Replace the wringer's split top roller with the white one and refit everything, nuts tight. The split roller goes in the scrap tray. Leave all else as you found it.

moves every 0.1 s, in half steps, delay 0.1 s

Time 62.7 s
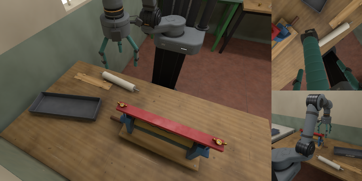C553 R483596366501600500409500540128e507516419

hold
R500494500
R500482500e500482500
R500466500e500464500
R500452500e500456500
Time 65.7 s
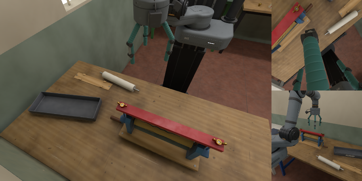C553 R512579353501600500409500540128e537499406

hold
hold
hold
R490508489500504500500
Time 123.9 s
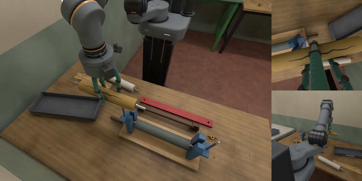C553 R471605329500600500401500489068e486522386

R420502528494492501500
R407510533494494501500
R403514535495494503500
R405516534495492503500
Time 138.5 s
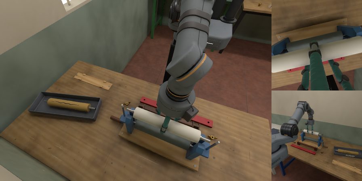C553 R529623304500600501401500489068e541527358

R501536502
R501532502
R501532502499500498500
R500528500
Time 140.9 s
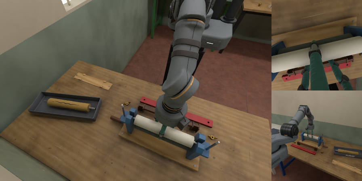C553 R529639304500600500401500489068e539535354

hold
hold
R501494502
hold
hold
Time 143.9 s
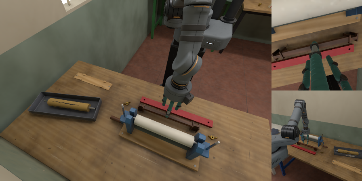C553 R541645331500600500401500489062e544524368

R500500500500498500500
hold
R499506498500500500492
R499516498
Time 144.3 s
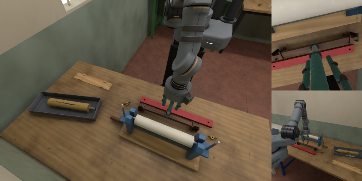C553 R541646332500600500401500488062e544525368

R499534498
R501548497
R501550497
R500544500
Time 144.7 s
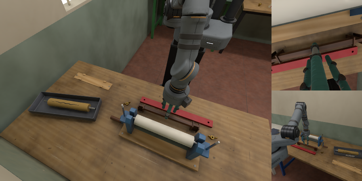C553 R541653331500600500401500488054e544530364

R501534502
R500524500
R499516498500498500460
R500508500500498500460
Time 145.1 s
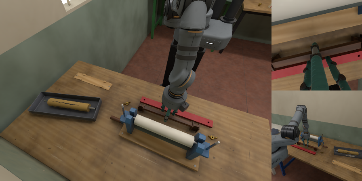C553 R541661331500600500401500488054e543535361

R500502500500500500460
R500500500500500500460
R500500500500500500460
R500500500500500500466
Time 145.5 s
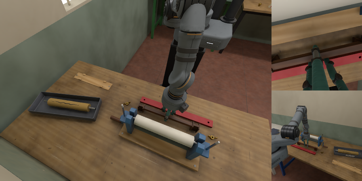C553 R541662331500600500401500487034e543536360

hold
hold
hold
hold
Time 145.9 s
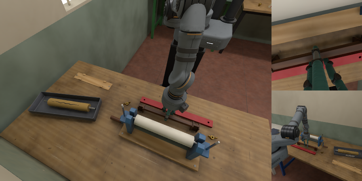C553 R541662331500600500401500488033e543536360

R500482500
R500460500
R501432502
R500410500
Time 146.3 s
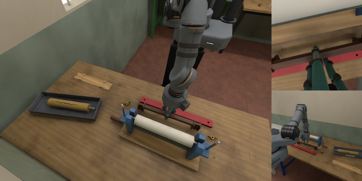C553 R541656331500600500401500487033e543533362

R498398496
R496394493
R493394483
R489398474
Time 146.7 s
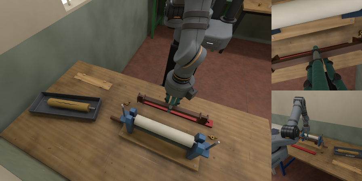C553 R540633330500600500401500487033e544519371

R480406458
R474420441
R465446421500502500500
R460470410
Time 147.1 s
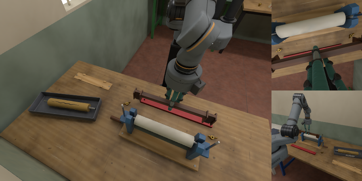C553 R536614320501600500401501488033e544513373

R464492417
R470506434
R483516464
R494520488
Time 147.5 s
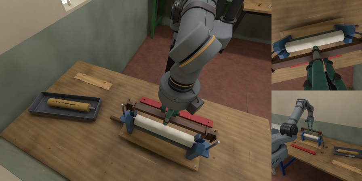C553 R529612304501600501401501488033e542522360

R499514498
hold
hold
hold
hold
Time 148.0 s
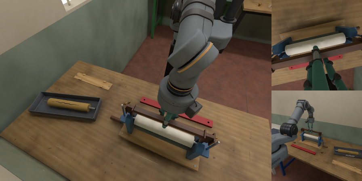C553 R529615303500600500401500488033e542524358

R498506501
R498514501
R498520501
R498522501e493516499
R500524500
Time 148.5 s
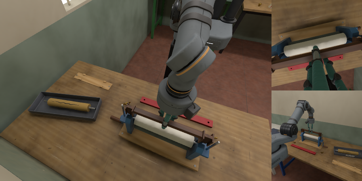C553 R529618303500600500401500488033e541525358

R500526500
R500528500
R500526500
R500520500
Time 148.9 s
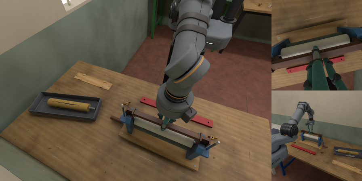C553 R528624303500600500401500488033e540528357

R500514500
R500508500
hold
hold
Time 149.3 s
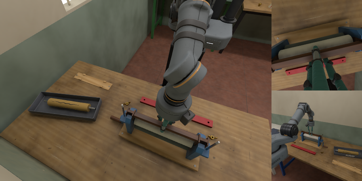C553 R528627303500600500401500488033e540530356

R500502500500500500516
hold
R500502500
hold
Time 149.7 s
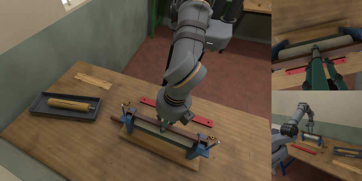C553 R528627303500600500401500488044e540530356

hold
hold
R500492500
R500476500
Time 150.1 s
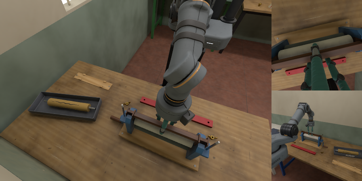C553 R528627303500600500401500488049e540530356

R501452502500500500536
R502430504
R512428519
R529446543
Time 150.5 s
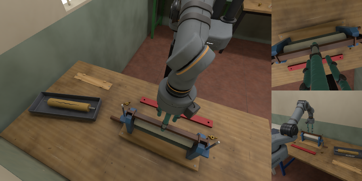C553 R529615304500600499401500488060e541525359

R540482560
R541524566
R541556565
R540570558
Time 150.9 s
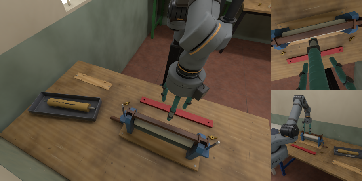C553 R537615317500600499401499488085e544515369

R539572557
R539572557
R536572556
R536572556
